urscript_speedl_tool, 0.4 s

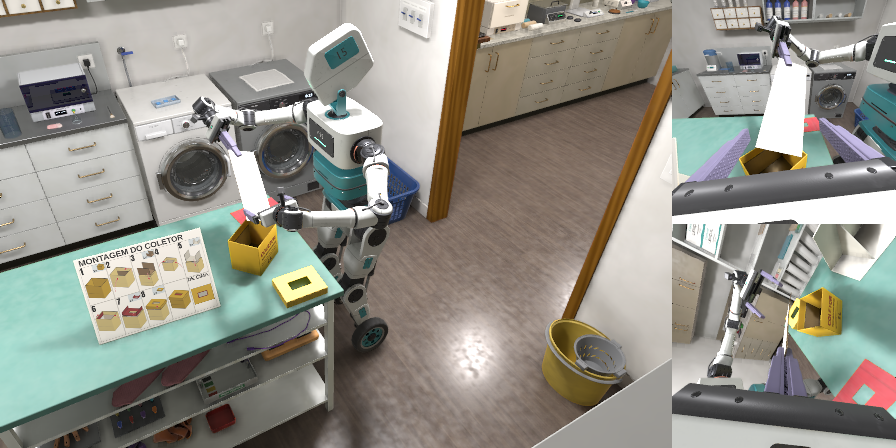R -380 1007 1745, 59 49 -64, -49 85 20, 2. L -251 1059 1479, -47 36 81, 84 -10 53, 128. Base. Camera 1348, 0 61 79, 100 -1 0

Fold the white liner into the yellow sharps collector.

speedl(in_tool([-0.079, 0.030, -0.049, 0.16, 0.27, -0.28]), a=5) # right
rq_move(255) # right
speedl(in_tool([0.018, -0.004, -0.026, -0.30, 0.21, -0.58]), a=5) # left
rq_move(124) # left
set_base([0.000, 0.000, 0.000])
